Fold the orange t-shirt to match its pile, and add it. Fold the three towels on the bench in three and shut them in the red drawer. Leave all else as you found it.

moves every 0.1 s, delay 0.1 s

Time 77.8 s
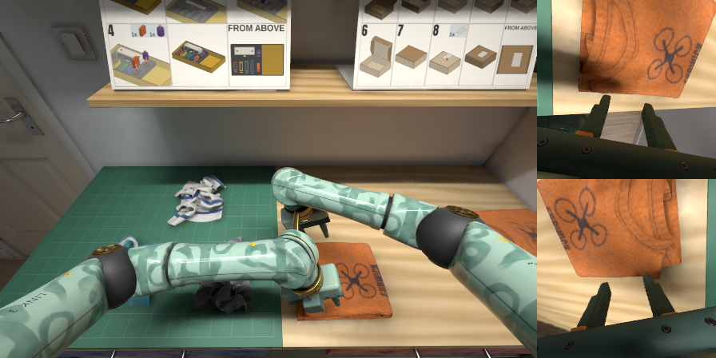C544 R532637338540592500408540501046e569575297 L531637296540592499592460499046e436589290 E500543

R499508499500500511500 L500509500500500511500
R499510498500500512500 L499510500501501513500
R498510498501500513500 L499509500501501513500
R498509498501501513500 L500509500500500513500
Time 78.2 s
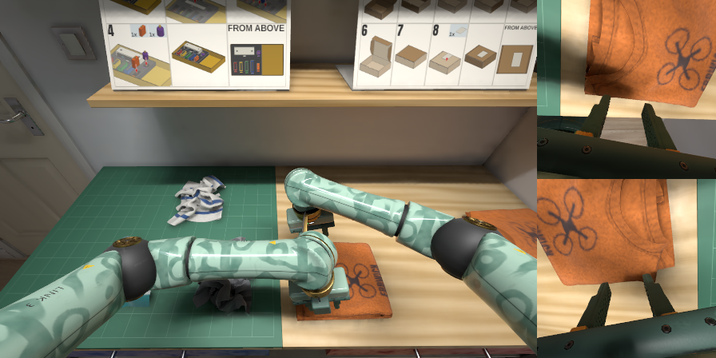C544 R532641337524597499403524501046e575578294 L530641296524597500597476499046e444586292 E500543

R498509498500500513500 L500509500500500513500
R499508498500500512500 L500508500500500512500
R499507498500500510500 L500506500500500510500
R499505499500500507500 L499504500500500507500
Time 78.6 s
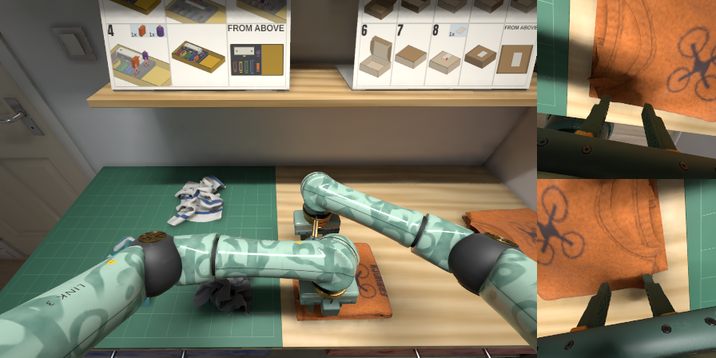C544 R531645337507600500400507501046e581582289 L530645296506600500600494499046e454583292 E500543

R499504499500500505500 L499503500500500505500
hold
R500500500500500501500
hold
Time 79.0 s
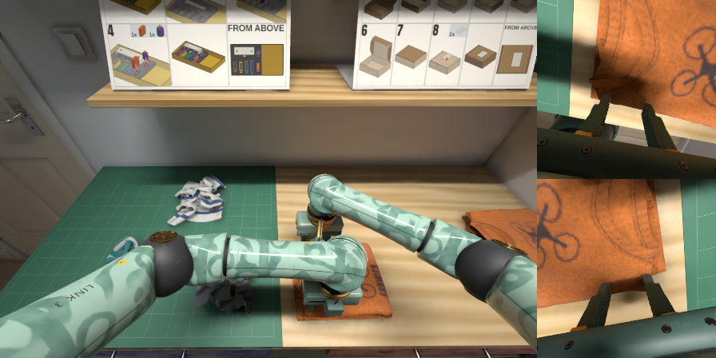C544 R531646336500600500400500501046e584583287 L530646296500600500600500499046e458582292 E500543

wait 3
R500499499
hold
hold
R500504499 L500504500
R500507499 L500508500
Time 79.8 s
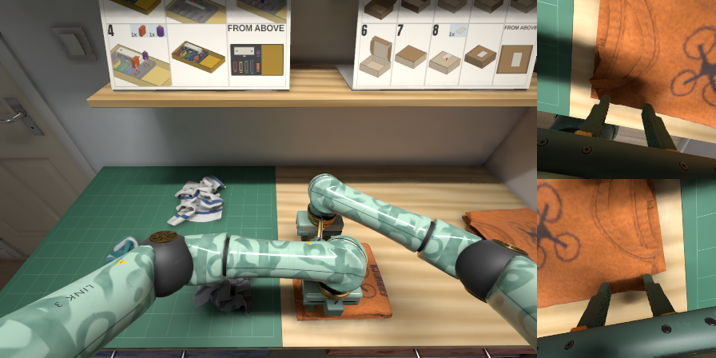C544 R531646336500600500400500501046e584583287 L530646296500600500600500499046e458582292 E500543

R500509499 L499509499
R500508500 L499509500501500500500
R500508500 L499509500
R500508500 L500508500
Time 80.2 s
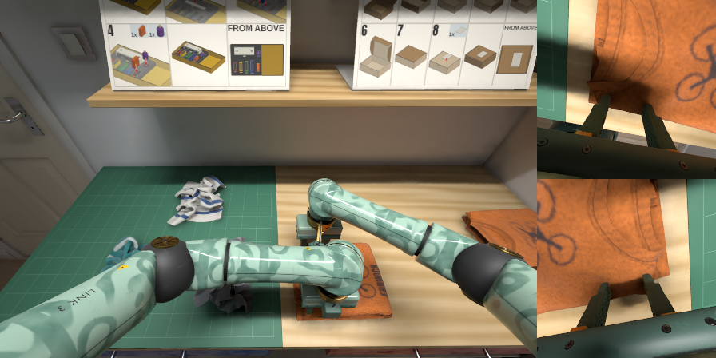C544 R531650336500600500400500501046e583585286 L530651297500600500600500499046e459584290 E500543

L500505499
hold
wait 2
R500501499 L500501500
R500502499 L500502500
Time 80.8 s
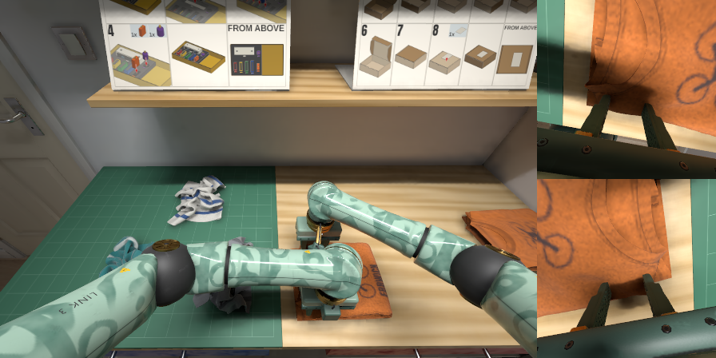C544 R531652336500600500400500501046e582586286 L530652296500600500600500499046e459585290 E500543

R500503499 L500502500
R500503500 L500502500
R500503500 L500502500
R500503500500501501500
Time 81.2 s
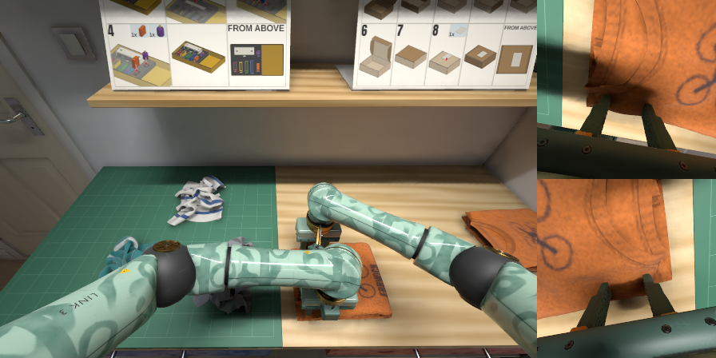C544 R531653336500600500400500501046e582586286 L530653297500600500600500499046e459585289 E500543

R500503500 L500502500
R500503500
L499502499
L499503500
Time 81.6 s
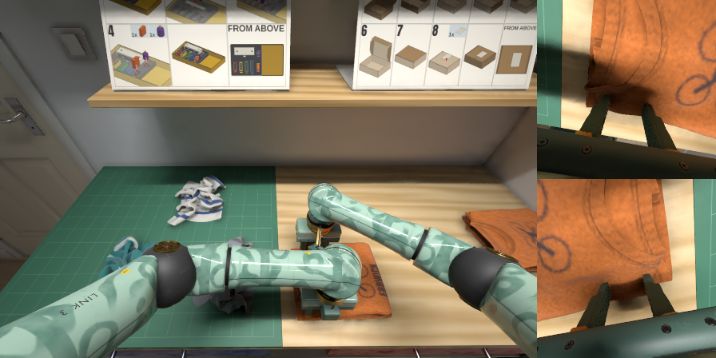C543 R531654337500600500400500502046e582586286 L530654297500600500600500499046e459585289 E500543

R500503499 L500503500
hold
hold
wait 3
R500503500500500500494 L500503500500500501494
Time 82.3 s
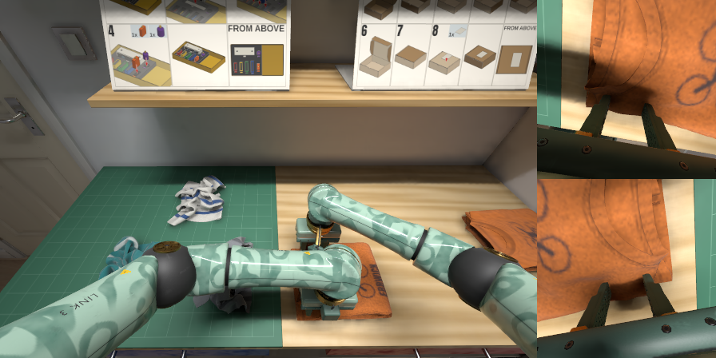C543 R531654337500600500400500502046e582586286 L530654297500600500600500499046e459585289 E500543

hold
L499502500500500500494
R500503499500500501494 L499503500
L499503500500500500494
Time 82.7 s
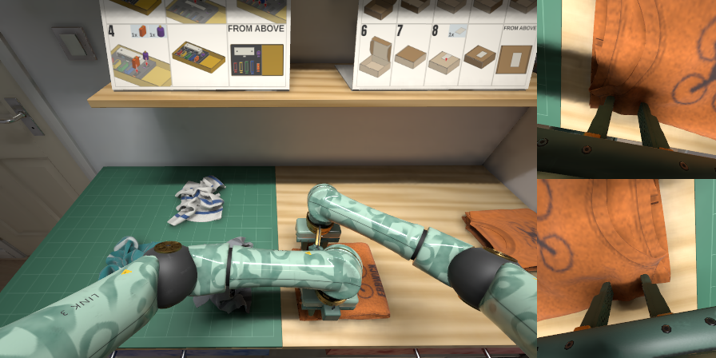C543 R531654337500600500400500502041e582586286 L530654297500600501600500499035e459585289 E500543

R500503499500500500494
L499503500499500500494
R500503500500499501494
L499503500500500501494
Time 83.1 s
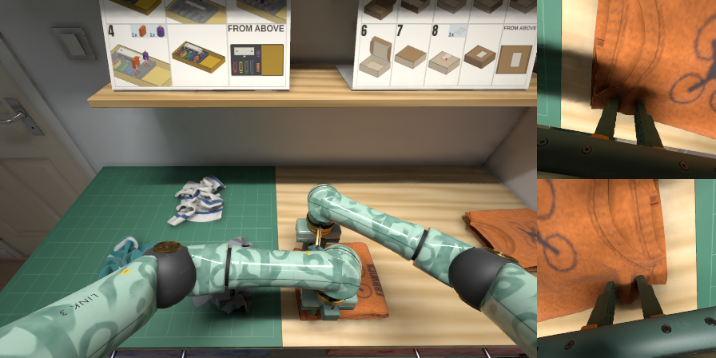C543 R531654337500600501400500502030e582586286 L530654297500600500600500498024e459585289 E500543

R500503499499500500494
L500503500500500500494
R500504499500500500494
R500503499 L500503499500500500495
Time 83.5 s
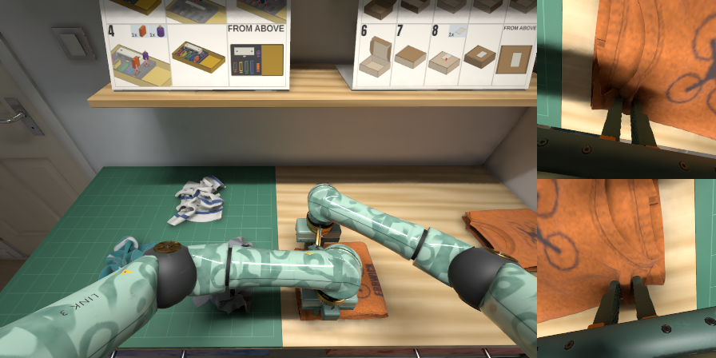C543 R531654337500600500400500501020e582586286 L530654297500600501600500498014e459585289 E500543

R500503500500500500494
L500503500499500500497
R500504499500500500496
hold
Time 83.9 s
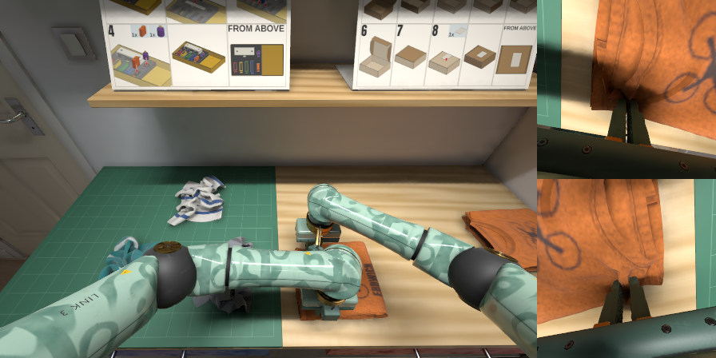C543 R531654337500600500400500501011e582586286 L530654297500600500600500498004e459585289 E500543

R501503500
L499503499500500500497
R500503500499500500497
hold
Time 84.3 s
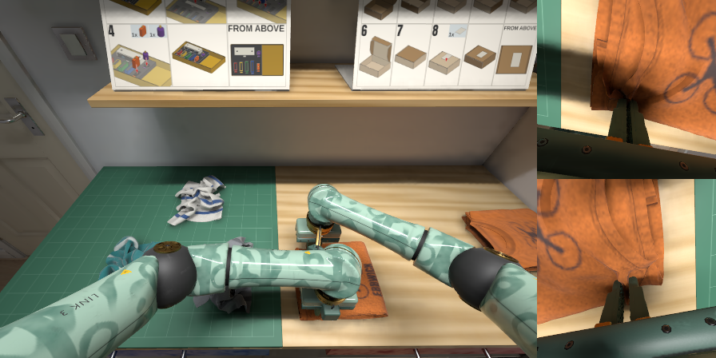C543 R531654337500600501400500501009e582586286 L530654297500600500600500498003e459585289 E500543

L500503500500499500504
hold
hold
hold
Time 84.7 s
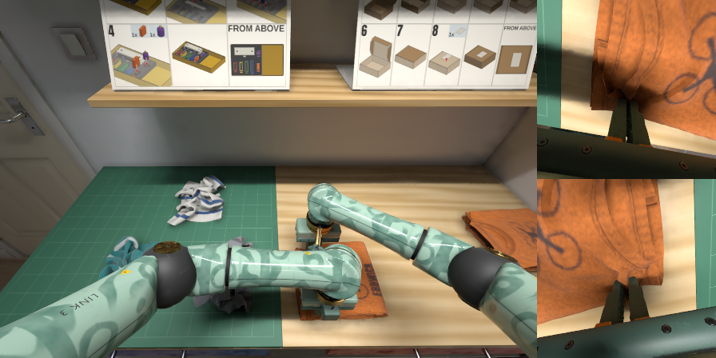C543 R531654337500600500400500501009e582586286 L530654297500600501600500499004e459585289 E500543

hold
R501504499
hold
R500503500
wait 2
R501500499 L500501499
R501497499 L500498499
R502493500 L501493500
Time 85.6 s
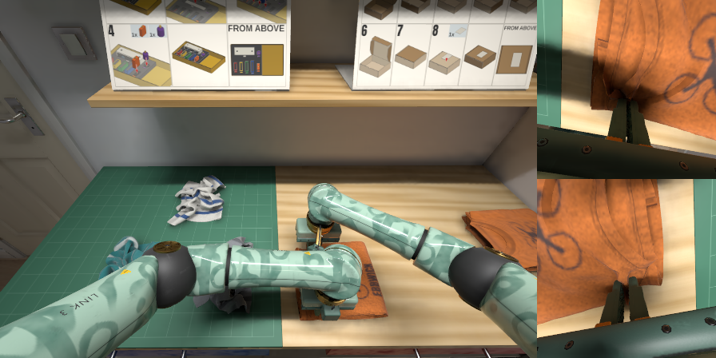C543 R531653336500600500400500501009e582586286 L530653297500600501600500499004e459585289 E500543

R502489500501500500500 L501489500499501500500
R501488500 L501489499
R501490500 L502490499
R501492500 L501492500
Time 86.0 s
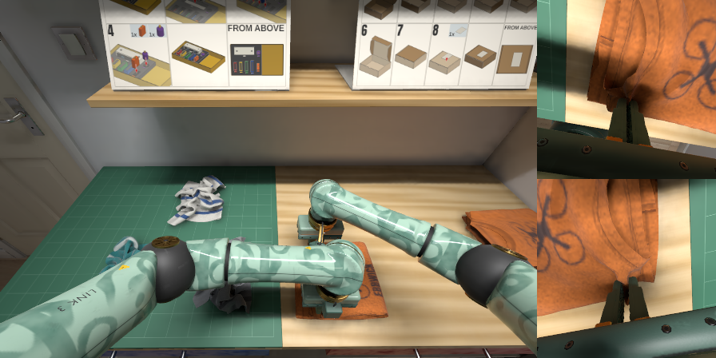C544 R532649336500600501400500501009e584584286 L531649297500600500600500498004e459583291 E500543

R501494500 L501494500
hold
L500499499
hold
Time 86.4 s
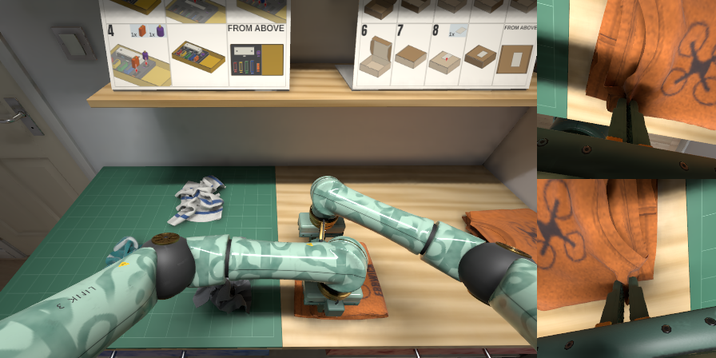C544 R532647336500600500400500501009e585584286 L531647297500600500600500498004e459583291 E500543

R499499500
hold
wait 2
R499503500 L500504500
R498507500 L499507500500499501500
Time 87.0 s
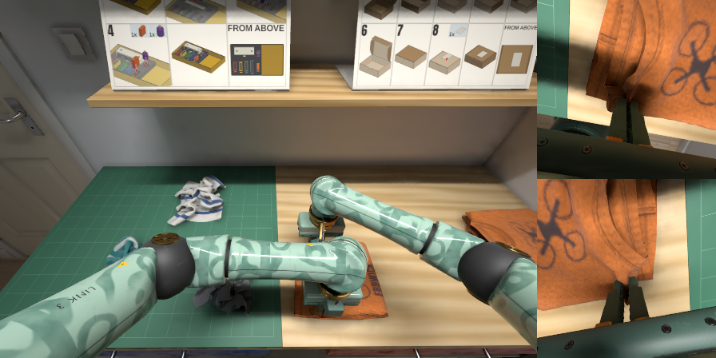C544 R532647336500600500400500501009e585584286 L531647297500600500600500498004e459583291 E500543

R497509499 L499509499
R497508499 L499508499
L499505499
R499501500
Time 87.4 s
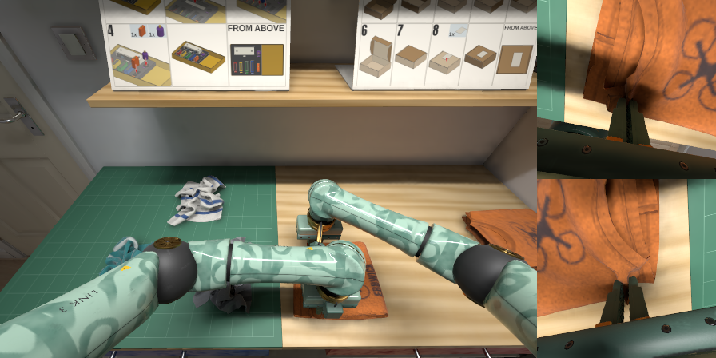C544 R531651336500600500400500501009e583585286 L530651297499600500600501499004e460584290 E500543

hold
hold
R500500500500500500540 L500500500500500500540
R500500499500500500540 L500500500500500500540
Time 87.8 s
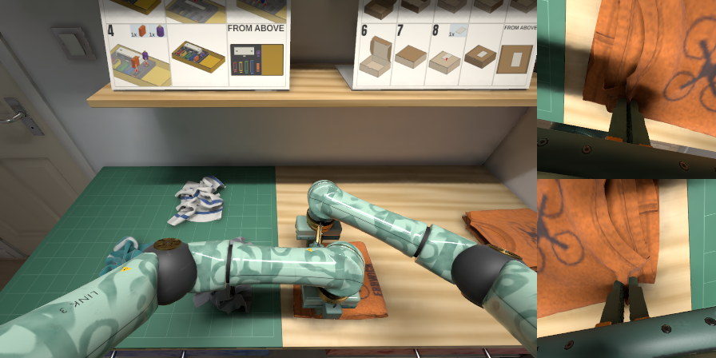C544 R531651336500600500400500501009e583585286 L530651297499600500600501499004e460584290 E500543

R500500499500500500540 L500500499500500499540
R500500500500500500524 L500500499500500499526
R500500500 L500500500500500500500
hold
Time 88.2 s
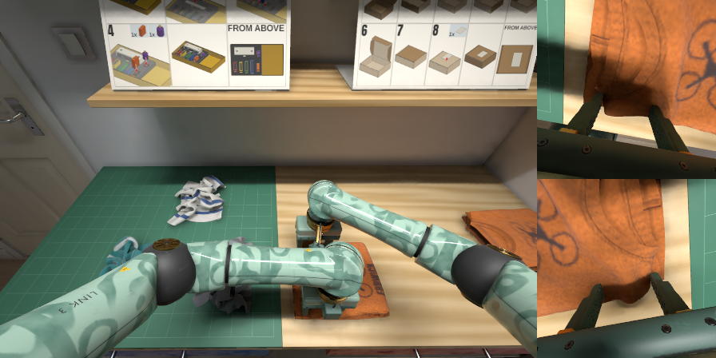C544 R531651336500600500400500501067e583585286 L530652297500600500600500499066e459584290 E500543

hold
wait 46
R498498499500500499500 L498498499500500499500
R495497499500500498500 L496497500500500498500
R491496498499500497500 L493496500500500496500
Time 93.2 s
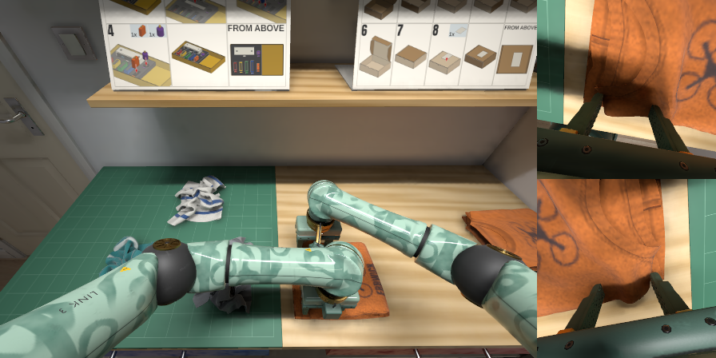C544 R530651336500600500400500501067e582585286 L530651296500600500600500499066e459584290 E500543

R489495498499500496500 L490496500500500495500
R489494499500500495500 L489495500500500495500
R489494500500500495500 L490495499500500496500
R490495500500500496500 L491494499500500496500
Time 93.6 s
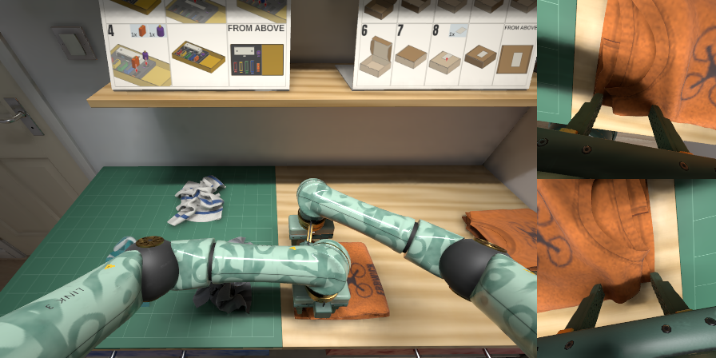C544 R527649336506600499400506501067e578584289 L526650297507600500600493499067e451585291 E500543

R491495500500500497500 L492495499500500497500
R493496499500500497500 L494496500500500497500
R495497499 L496497500
R498498500
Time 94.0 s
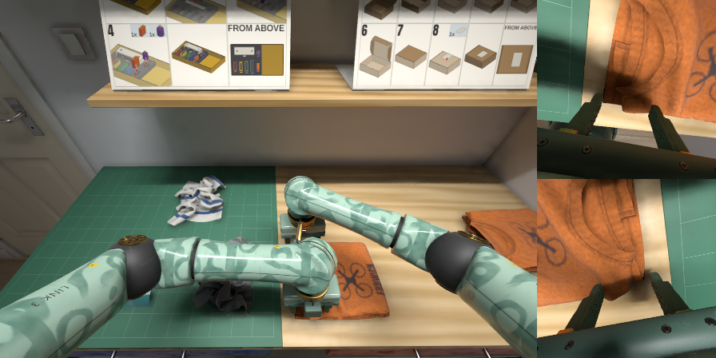C544 R523647336511599499401511501067e573583291 L523648297512599500599488499067e445586292 E500543

hold
hold
R501503499 L499503500
R501507499500500499500 L499507500
